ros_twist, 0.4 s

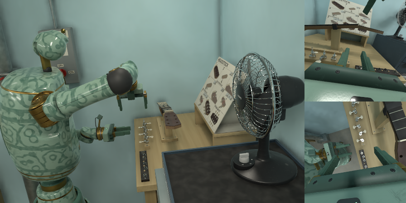R 440 -22 250, 8 32 -94, 97 -24 0, 110. L 402 2 120, 97 -25 3, -25 -97 -1, 36. Base. Camera 226 -1328 735, 22 92 -33, 96 -26 -9

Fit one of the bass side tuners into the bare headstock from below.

right_twist: {linear: {x: 0.000, y: 0.000, z: 0.000}, angular: {x: 0.00, y: 0.00, z: 0.00}}
right_gripper: {position: 0.110}
left_twist: {linear: {x: 0.000, y: 0.000, z: 0.000}, angular: {x: 0.00, y: 0.00, z: 0.00}}
left_gripper: {position: 0.036}
cmd_vel: {linear: {x: 0.073, y: 0.026}, angular: {z: 0.086}}
